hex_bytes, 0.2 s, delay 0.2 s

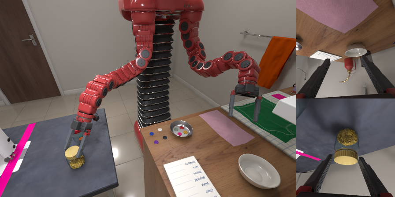R -326 500 361, -30 75 -59, 89 0 -45, 66. L 400 372 436, -28 67 -69, 93 0 -38, 80. Camera 505, 0 54 84, 100 0 0

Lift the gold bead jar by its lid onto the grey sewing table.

7DF7FD7A6800800800015800800800800800800000
